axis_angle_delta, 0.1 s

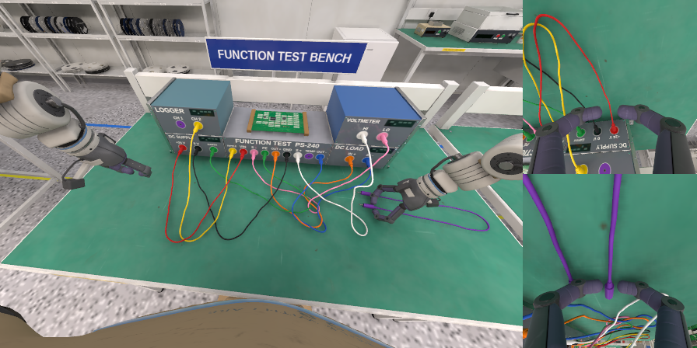R 410 -313 850, 6 46 -89, -99 14 0, 18, tips 0 -17 129, 0 17 130. L 370 368 986, 30 -3 -96, 10 99 0, 19, tips 0 18 130, 0 -18 131. Base. Camera 99 8 1349, 64 6 -77, 10 -99 0

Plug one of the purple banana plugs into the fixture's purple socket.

right position: -0.1 0.0 -0.1; rotation: -0.44 0.81 -0.38 0.2; gripper: 1.9; thumb: 0.0 -0.1 0.1; index: 0.0 0.0 0.0
left position: 0.0 0.0 0.0; gripper: 1.9; thumb: 0.0 0.0 0.0; index: 0.0 0.1 0.0
base: 0.0 0.0 0.0
